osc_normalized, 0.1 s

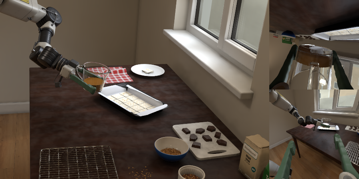R 421 -83 292, 7 98 -17, 99 -5 11, 124. L 615 443 141, 88 26 -39, -28 96 0, 105. Camera 1495 -806 794, -44 80 -40, 86 51 6

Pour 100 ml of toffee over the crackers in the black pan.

[0.000, 0.001, 0.000, 0.000, 0.000, 0.000, -1.00, 0.004, 0.046, 0.015, -0.004, 0.043, 0.021, -0.55]
